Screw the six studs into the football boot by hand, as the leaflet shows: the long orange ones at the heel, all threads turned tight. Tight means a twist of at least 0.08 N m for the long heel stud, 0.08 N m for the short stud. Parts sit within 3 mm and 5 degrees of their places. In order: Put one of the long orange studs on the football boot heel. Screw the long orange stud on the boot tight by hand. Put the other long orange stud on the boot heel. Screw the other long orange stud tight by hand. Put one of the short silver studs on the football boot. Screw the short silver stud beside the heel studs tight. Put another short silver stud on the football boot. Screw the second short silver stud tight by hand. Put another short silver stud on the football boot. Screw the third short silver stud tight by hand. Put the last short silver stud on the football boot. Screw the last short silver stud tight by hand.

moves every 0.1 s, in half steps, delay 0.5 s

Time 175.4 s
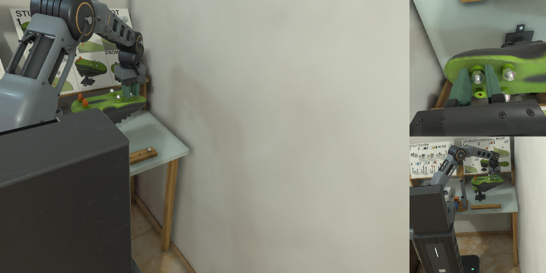C534 R451623480501600499436499423025e434539404

R500498500499386502500
R500500500499386502500
R500500500500384500500
R500500500500384500500
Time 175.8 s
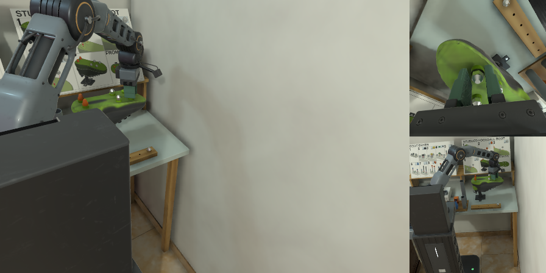C534 R451623480501600499524499403025e434539404

R500500500500384500500
R500500500498384499500
R500500500498384499500
R500500500498384499500
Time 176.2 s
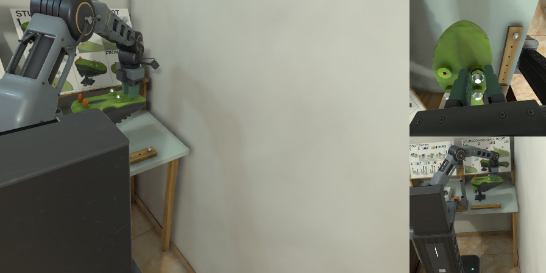C534 R451622480501600499588499452025e434539404

R500500500499386502500
R500500500499386502500
R500500500500384500500
R500500500500384500500
